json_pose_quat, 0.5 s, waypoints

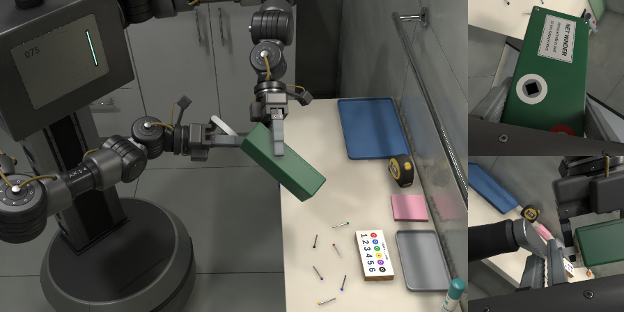R 550 177 183, 63 75 -17, 52 -25 82, 6. L 655 172 213, 61 -56 -56, 52 -25 81, 80. Camera 1206 -396 961, -56 47 -68, 69 73 -7
{"right": {"position": [0.550, 0.177, 0.183], "rotation": [0.033, 0.461, 0.612, 0.641], "gripper": 0.006}, "left": {"position": [0.655, 0.172, 0.213], "rotation": [0.445, 0.776, 0.423, 0.148], "gripper": 0.080}}

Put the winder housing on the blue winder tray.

{"right": {"position": [0.558, 0.173, 0.197], "rotation": [0.046, 0.455, 0.606, 0.650], "gripper": 0.000}, "left": {"position": [0.649, 0.174, 0.210], "rotation": [0.447, 0.776, 0.417, 0.155], "gripper": 0.070}}
